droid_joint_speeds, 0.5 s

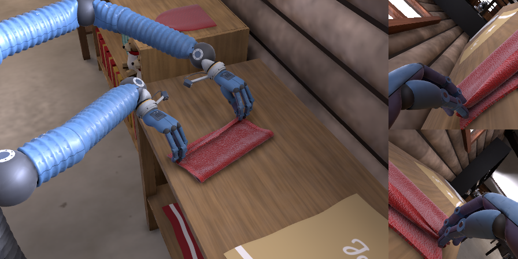R joints 101 -22 -102 71 -145 109 -67, 713 393 829, 45 -21 -87, 79 -36 50, 0, tips 14 28 145, 23 39 141, 7 44 143, -10 42 138. L joints 83 80 -80 89 123 -21 -41, 819 636 830, 47 -17 -87, -79 35 -50, 1, tips 14 -28 144, 23 -44 142, 6 -43 143, -10 -42 138. Torso joints 225. Camera 1100 -407 1710, -29 69 -66, 92 39 0

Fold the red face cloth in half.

[0.05, 0.04, 0.16, 0.02, 0.10, 0.01, -0.09, 0.69, -0.001, -0.060, 0.002, 0.006, 0.068, 0.007, 0.001, 0.059, 0.006, 0.000, 0.047, 0.000, 0.25, -0.02, -0.05, 0.00, -0.49, -0.35, 0.52, 0.63, -0.002, 0.067, 0.002, 0.004, -0.070, 0.010, 0.000, -0.062, 0.005, -0.001, -0.053, -0.001, 0.001]
